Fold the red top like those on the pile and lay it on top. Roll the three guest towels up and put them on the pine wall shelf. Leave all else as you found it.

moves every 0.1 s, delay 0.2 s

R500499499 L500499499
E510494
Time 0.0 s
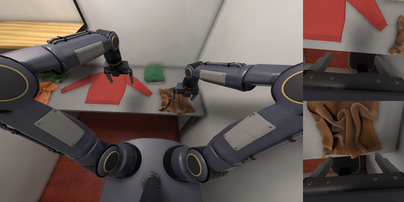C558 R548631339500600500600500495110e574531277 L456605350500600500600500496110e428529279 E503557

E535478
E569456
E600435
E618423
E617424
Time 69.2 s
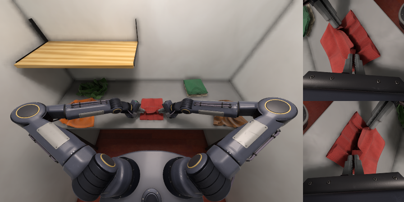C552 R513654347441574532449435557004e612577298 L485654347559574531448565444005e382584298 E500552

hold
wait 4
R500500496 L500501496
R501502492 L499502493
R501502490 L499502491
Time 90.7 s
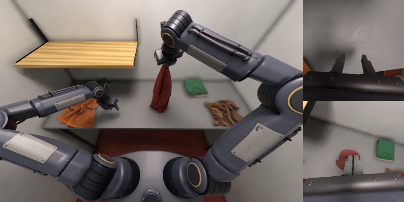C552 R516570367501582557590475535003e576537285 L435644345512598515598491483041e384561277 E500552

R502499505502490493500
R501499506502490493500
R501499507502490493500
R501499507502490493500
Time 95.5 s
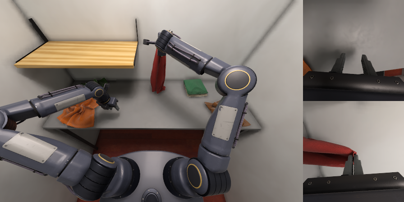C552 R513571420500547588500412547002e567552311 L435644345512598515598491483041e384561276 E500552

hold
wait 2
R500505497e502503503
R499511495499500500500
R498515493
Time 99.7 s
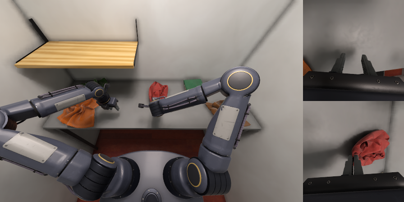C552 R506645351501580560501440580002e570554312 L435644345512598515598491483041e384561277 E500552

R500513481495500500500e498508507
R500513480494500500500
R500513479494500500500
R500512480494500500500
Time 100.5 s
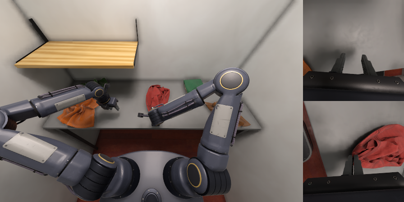C552 R505656334500589545500455589002e567558316 L435644345512598515598491483041e384561277 E500552

R501502495
hold
hold
hold
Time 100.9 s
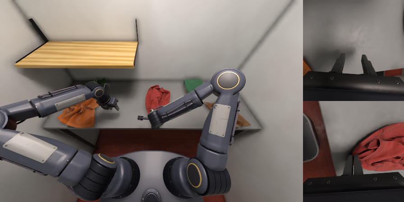C552 R505658331501591542500458591002e567559317 L435644345512598515598491483041e384561277 E500552

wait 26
R500499499500500501528
hold
R501500499
R501500499
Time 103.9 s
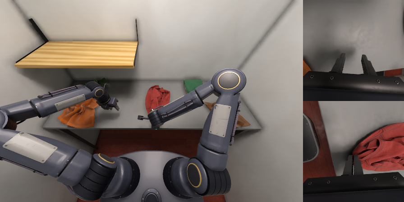C552 R505658332500591542500458591002e567559317 L435644345512598515598491483041e384561277 E500552

hold
hold
hold
hold
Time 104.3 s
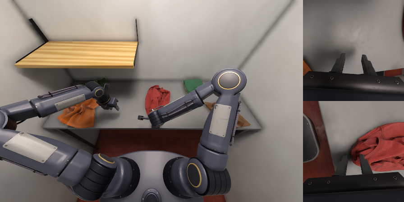C552 R505658331500591542500458591030e567559317 L435644345512598515598491483041e384561277 E500552

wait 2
R501497498
R501488496
R501480495 L503499499501501500500
R500478495e506489488 L511499500501504500500
R500480496e506491490 L518499502501507501500
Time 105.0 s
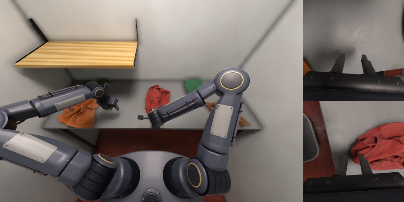C552 R505654330500591542500458591030e569555314 L436644345512598516598491482041e384561277 E500552

R500484497e505492491 L521499503501508501500
R501488498500501500500e504494492 L521499503501508501500
R502492499498505502500 L521499502501507501500
R502494500496510505500 L522499502501507501500
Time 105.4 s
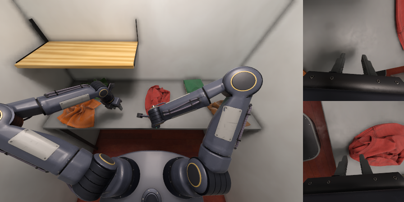C552 R505647329500591542501458591030e571552310 L443644347512598516596492472041e386562282 E500552

R503496501495512506500 L521499502501508501500e504506517
R505497503495511506503 L521499502501508501500e504508517
R506497504495511506500 L521499503501508501500
R508497505495511506504 L521499502501508501500
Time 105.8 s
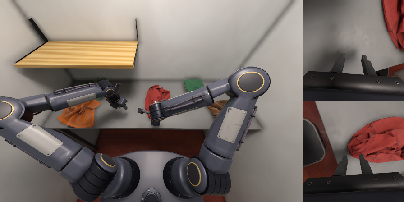C552 R506645331499594535519466592032e574551308 L453643348513598515592494460041e388564289 E500552

R509497507495511506500 L521499502501508501500
R510498509495511505500 L521500502501507500500
R511498510495511505500 L521499502501507500500
R512498512495511506500 L520499502501508501500
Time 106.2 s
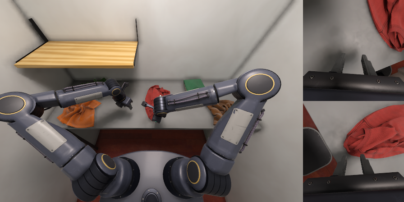C552 R510644334496596529536475590034e580552305 L461643349514598515587496451041e391566295 E500552

R514498513495511506503 L521499502501508501500
R515498515495511506500 L521499503501508501500e509507517
R515498516495511505500 L520499502501507501500e509508517
R516499517495512505500 L521500502501507500500
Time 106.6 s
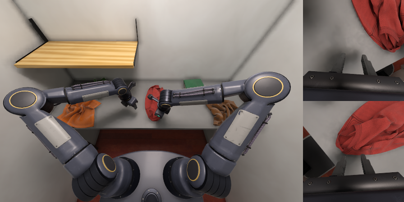C552 R514644339493597523550484585037e586553303 L468643351514598515582497442041e395567302 E500552

R517499519495512506500e516510498 L521500502501508500500
R518499520496511506500e517512499 L521499503501508501500
R519499521496511506503 L521499502501508501500
R518499520496510505500 L519499502501507501500
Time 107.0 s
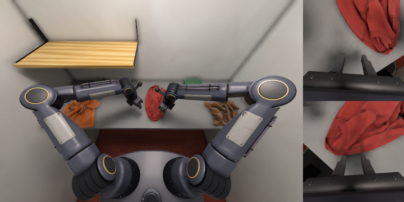C552 R521644347488598518564494577037e592557302 L477644352515598514575499434041e400570308 E500552

R510499512497506503500 L510500500501504500500
R503499503 L503499500
hold
hold
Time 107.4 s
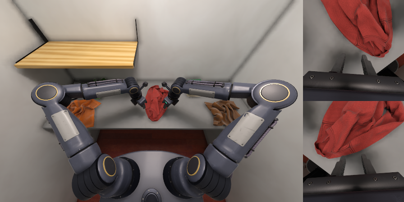C552 R526644352485598514571501570040e595559302 L482644352515598514570500429041e403571311 E500552

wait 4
R499500499
hold
hold
R499499499
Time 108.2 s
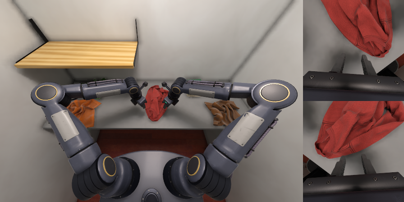C552 R526644352485598515571500570040e595559302 L482644353515598514570500429041e403571311 E500552

hold
L500499499500500500497
R501500500500505500500 L502500500500495500497
R503500500500512500500 L504500503500489499500
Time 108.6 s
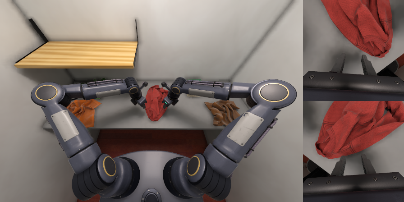C552 R525644352485598515571500570040e595559302 L482644353515598514570500429041e403571311 E500552

R504500500500517501500 L505500505499485499500
R504499500499518501500 L505501505499483499500
R504500500499518501500 L506502503499483499500e510500506
R503499500499518501497 L505502503499483499500e509501506
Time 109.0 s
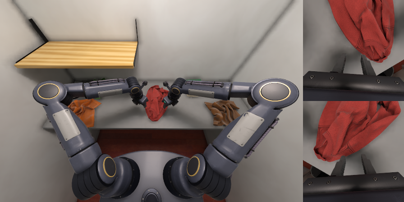C552 R527644353487598517584501554040e593557301 L484644354513598516582498443038e407569313 E500552

R503500500500517501500 L504503503499483499500
R503500500500517501500 L504503503499483499500
R504500500499518501497 L505504503499484499497
R504499500499518501500e496498500 L504504502499484499500
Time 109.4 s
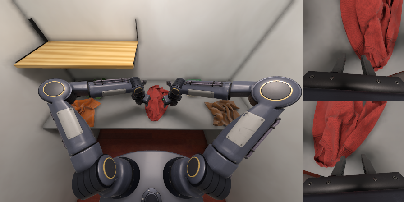C552 R528644353491598519596503529037e591554300 L486646356510598517595496468038e410568315 E500552

R504500500500517501500e497498500 L504505502500484499500
R503500500500518501500e496497501 L504506502500483499500
R503500500499518501500 L504506501499483499500
R504500500499517500500 L503506501499483499500
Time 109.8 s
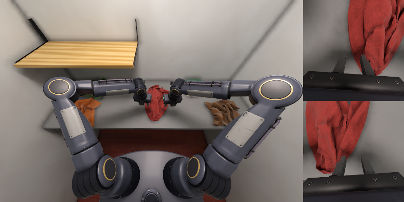C552 R529644353494598520600505506037e589552299 L487648357507598519599495488035e414567316 E500552

R504500500500517501500 L503507500499484499500e507503505
R504500500500518501500 L502508499499484499500e506505505
R503500499499518501500 L502510499499488499500
R503499499499518501500 L503513500
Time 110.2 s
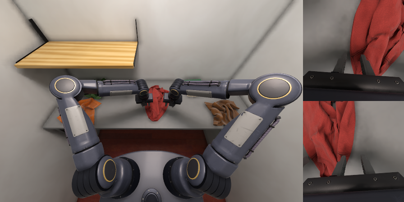C552 R531645354498598520598506481037e587551299 L488651358504598518599493512035e418568318 E500552

R504499500499518501500 L503517499
R504500500500517501500 L502518499
R502500499500512500500 L501515499
R501500498500506500500 L500511499
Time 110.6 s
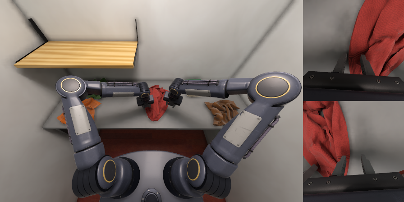C552 R533645354501598519590507457037e585549299 L490657358504598518598493517035e420570321 E500552

L500507498
L500504499
L500502499
hold
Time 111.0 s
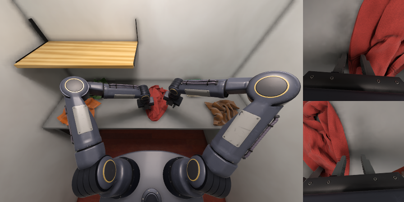C552 R533645354502598519588507452037e584549299 L490661358504598518598493517035e420572322 E500552

hold
L500499499500500500493
hold
hold
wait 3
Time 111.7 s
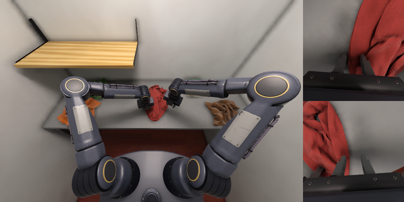C552 R533645354502598519588507453037e584549299 L490661358504598518598493517031e420572322 E500552

L500500500500500500495
hold
hold
L499499499500500500495
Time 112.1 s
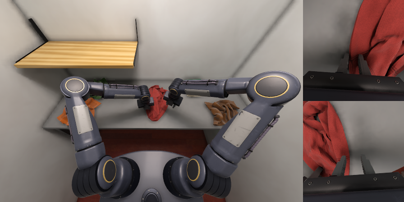C552 R533645354502598519588507453037e584549299 L490661358504598518598493517023e420572322 E500552

hold
hold
L500499499501500500494
hold
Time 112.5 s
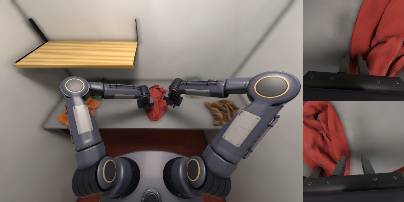C552 R533645354502598519588507453037e584549299 L490661358504598518598493517018e420572322 E500552

hold
L500500499500500500494
L500500499500500500494
L500500499500500500495
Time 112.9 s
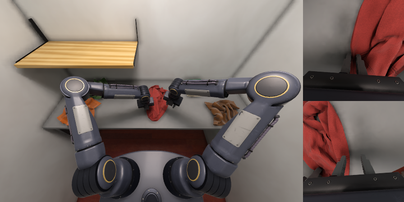C552 R533645354502598519588507453037e584549299 L490661358504598519598493517006e420572322 E500552

L500499499
hold
hold
hold
hold
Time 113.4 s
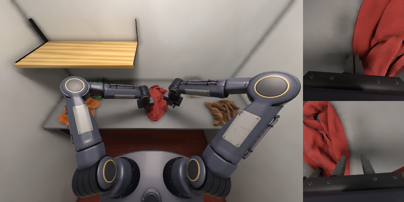C552 R533645354502598519588507453037e584549299 L490661358504598519598493517002e420572322 E500552

hold
L499495499
L497489499
L495486499e494497496
L494487499
L494490499500497500500
L493492499500493500500
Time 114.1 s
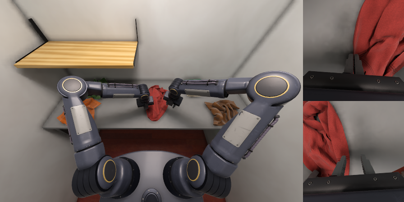C552 R533645354502598519588507453037e584549299 L488657358504598519598493517002e418570320 E500552

L492494498501491500500
L490495497501490500500
L489495496501489500500
L489496494501489500500
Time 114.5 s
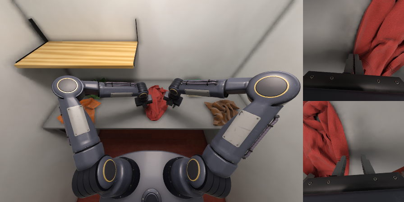C552 R533645354502598519588507453037e584549299 L485655357502598520596493526002e417567317 E500552

L489496493501490500500
L488496492501490500500
L486497492501490500500
L485498491501489500500
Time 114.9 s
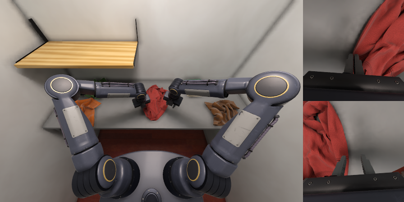C552 R533645354502598519588507453037e584549299 L480653355499598521591492541002e415563314 E500552

L484498490501489500500e492495491
L484498489500490500500
L488498492500493500500
hold
